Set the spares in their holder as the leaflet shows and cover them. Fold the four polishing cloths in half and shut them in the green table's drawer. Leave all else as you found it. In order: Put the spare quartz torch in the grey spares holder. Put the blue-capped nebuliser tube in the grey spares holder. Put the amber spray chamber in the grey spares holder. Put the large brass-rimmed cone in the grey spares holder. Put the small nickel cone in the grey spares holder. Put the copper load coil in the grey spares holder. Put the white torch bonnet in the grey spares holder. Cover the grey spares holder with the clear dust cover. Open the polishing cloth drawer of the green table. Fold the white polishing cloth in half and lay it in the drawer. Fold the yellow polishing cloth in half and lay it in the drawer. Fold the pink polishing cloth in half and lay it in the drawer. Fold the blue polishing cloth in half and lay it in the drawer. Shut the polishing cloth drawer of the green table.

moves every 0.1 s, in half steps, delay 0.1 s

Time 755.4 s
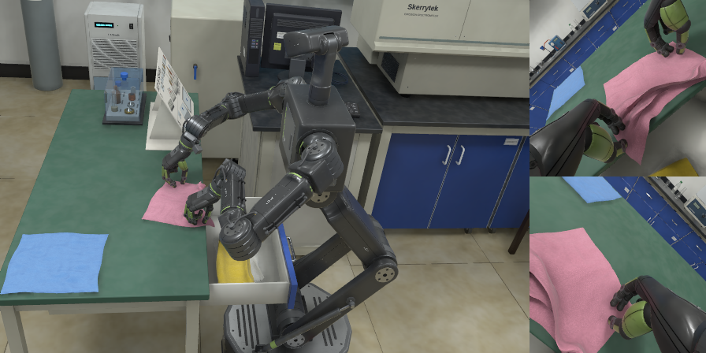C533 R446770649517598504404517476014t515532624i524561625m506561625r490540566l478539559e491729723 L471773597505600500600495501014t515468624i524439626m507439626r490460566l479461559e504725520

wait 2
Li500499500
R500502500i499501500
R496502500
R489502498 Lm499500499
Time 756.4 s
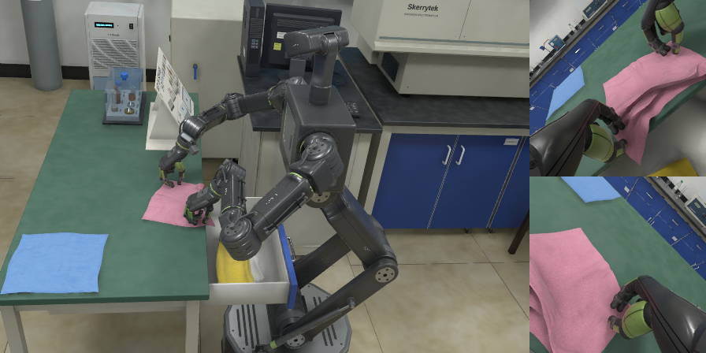C533 R443771648517598504405518476011t515532624i523557624m506559624r490540566l478539559e490730721 L471773597506600500600494501014t515468624i524438625m506439625r490460566l479461559e504725521

R474502494i502509503m500505502 Lt501494499i499501500m500501500r500500499
R474502494i502510503 Lt501489497i499504499m500504499r500500497l500500497
R474504494m501506503 Lt501486496i499506499m500506498
R474504494i502511503m501506503 Lt501492497r500500497
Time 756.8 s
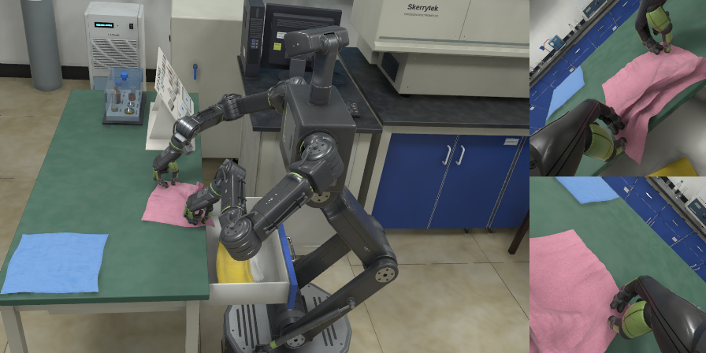C533 R437771647517598504405518476011t515532624i523557624m506559624r490540566l478539559e488729719 L471773597506600500600494501008t516463623i523438625m506440625r490460565l479461559e504725521

R474504494i502513503m501507503 Lt500499500i500503500m500501500r500500497l501499498
R473504496i502513503 Lt499504502i501500500m500499501l501499498
R473504496i502514503m500508503 Lt499506502m500498501r500500497l500499498
R475506495i502514503m500508503 Lr500499498l500500498
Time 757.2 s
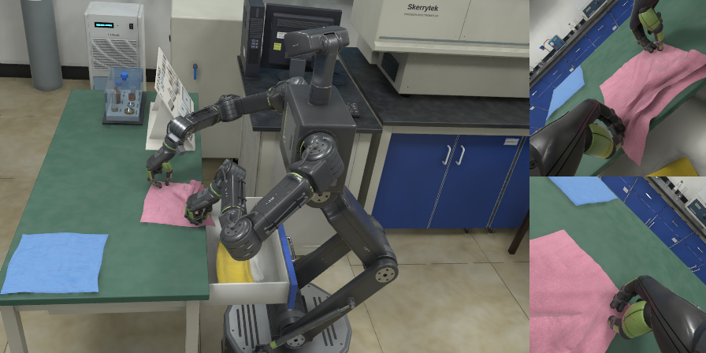C533 R432771646517598504405517476011t515532624i523558624m506559625r490540566l478539559e486729716 L472773597506600500600494501000t516457622i523442624m506444624r490460561l479460555e504725521

R479506497i502514503m500508503 Lt500503501i500499501r500498499l500500499
R483504497i502515503 Lt500502501m500499501r500499501l500500501
R485504498i503515503m500508503 Lt500502501r499500503l500500502
Lt500502501l500501503
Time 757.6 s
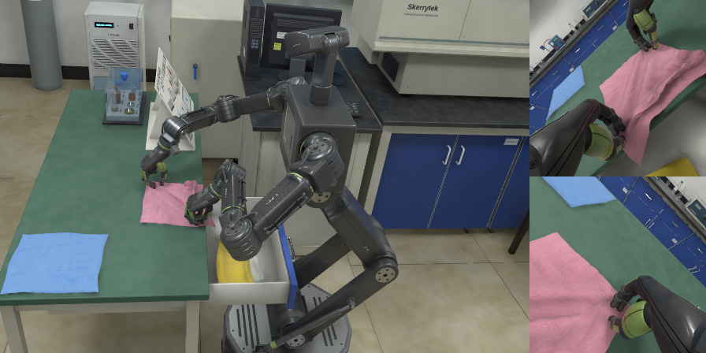C533 R428770645517598504405517476013t515532624i523560625m506561625r490540566l478539559e484729713 L472773597506600500600494501004t515462623i523442625m506442624r491459559l479460554e504725521

Rm501507503 Lr500500503
Ri502514503
Ll501500501
Lr500500501
Rm500506502 Ll500500501
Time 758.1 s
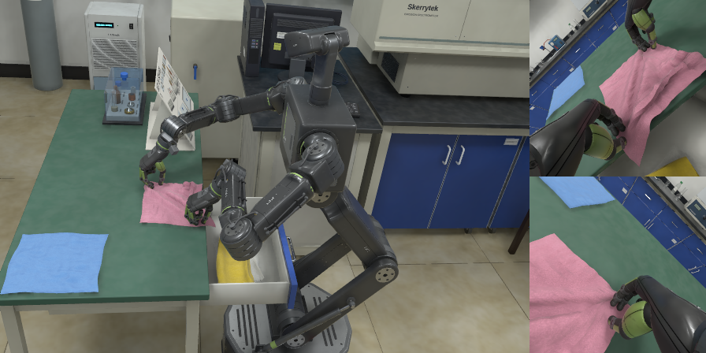C533 R427770645517599503404517476015t515532624i524562626m507562626r490540566l478539559e484729713 L472773597506600500600494501007t515464624i523442625m506442625r490459564l479461557e504725521

R497502501 L497496501t500501500i500498500m501499500r500500501l500500501
R496496500i502513502 L497488501t500504500i500496500m501496500r500500502l500500501
R495488501503500499500 L497480501t500507500i500495500m500494500l500500502
R495480501m500502500 L497472501499500502500
R495474504i500501500m500498499 L495466501t500506500i500496500m500495500
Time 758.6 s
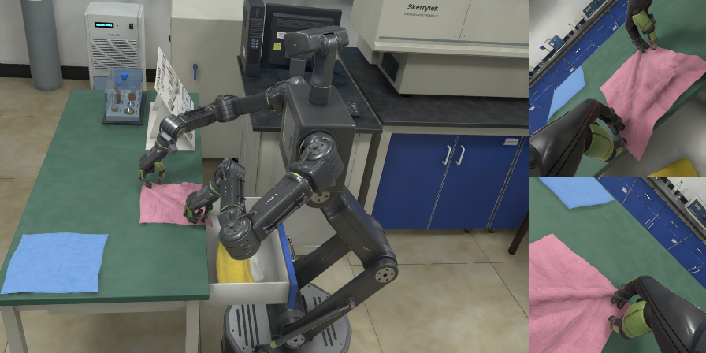C533 R426769645517598504405518476022t515532624i525571627m507567628r490540566l478539559e483728713 L471771597506600500600494501014t515467624i523438625m506438625r490459565l479461559e504724521

R493470508500502500500i498491498m500495498 L492464502501500503500t500505500i500495500m500495500
R491472516501502498500i498489498 L486464508500502504500
R486474520501502498500i499492498 L484466512t500504500i500496500m500496500
R483478525502502497500 L478468515501502503500
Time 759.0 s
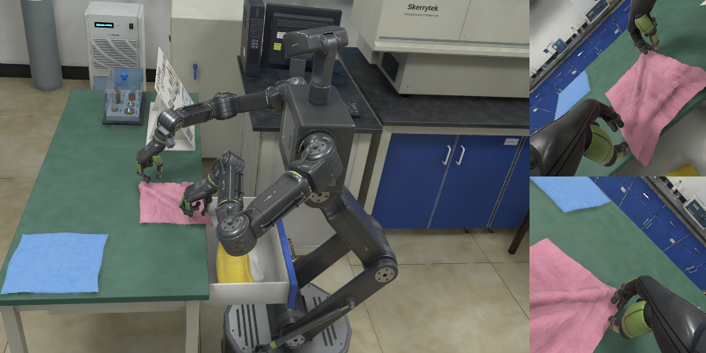C533 R425764647518598505405519477018t515532624i524566626m507563626r490540566l478539559e482725713 L469764598504600500600496500026t515474624i523433625m506432625r490459566l478461560e501721522

R483482529501502494500 L474472517501502503500t500503500i500497500m500497500
R482484531500502496500 L474474517500504504500
R483488529500502496500 L477478516500504504500t500502500
R486492524502502497500 L482484515e486488513
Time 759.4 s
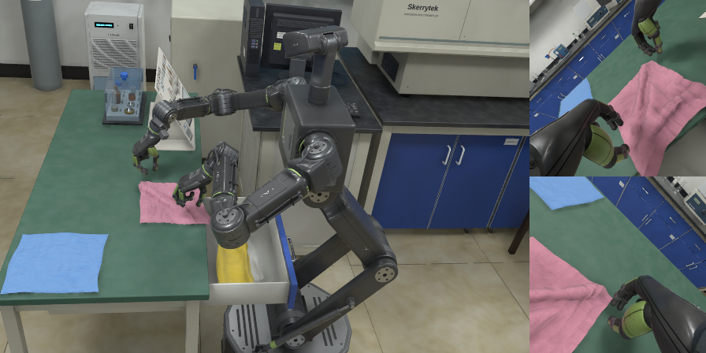C533 R420760653521598505405522479016t515532624i524563625m506563626r490540566l478539559e481722714 L463758601502600500600498498033t515477624i523429625m506429625r490459566l478461560e497719525

R490494517501502498500 L487490511501502503500e490488506
R497496510 L494494503
R501498503 L500496500
hold
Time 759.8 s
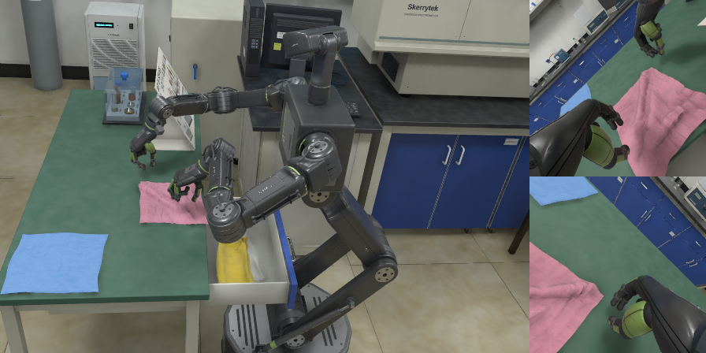C533 R418759657524597505405524480016t515532624i524563625m506563626r490540566l478539559e481721715 L459756604500600500600500497034t515478624i523429625m506428625r490459566l478461560e495716527

hold
hold
B494502500
B482506500
B468510500
